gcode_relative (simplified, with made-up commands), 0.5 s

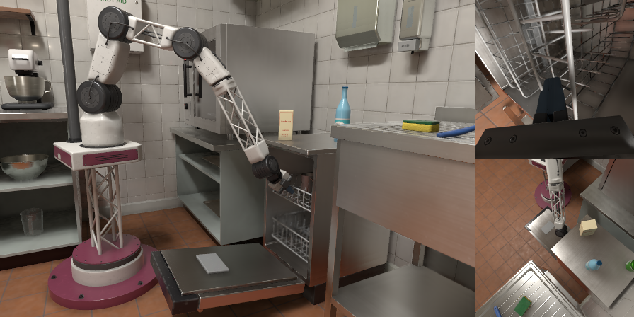R 649 -655 497, 72 -19 -67, 65 -17 74, 0. Camera -487 -1584 951, 64 74 -20, 76 -65 1

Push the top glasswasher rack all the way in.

G91 G1 X-0.1 Y-0.2 Z-0.1
